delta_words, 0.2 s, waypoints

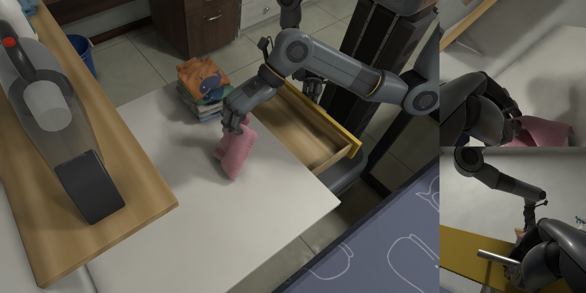R 337 826 763, -23 36 -90, -30 -91 -28, 0, tips 17 43 122, 24 54 125, 6 50 121, -12 45 120. L 40 589 488, -10 99 -5, 84 11 53, 0, tips 17 -42 122, 24 -58 124, 6 -58 124, -13 -53 121. Base. Camera 1496, 0 82 57, 100 0 0

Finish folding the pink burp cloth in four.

R down 1 away 2 ccw 1t506528485i498476488m500498499r499508504 L right 4 down 9 away 3 tipnear 1 ccw 2 tipleft 1t502488495i499509497m500505498r500500500 B500500500
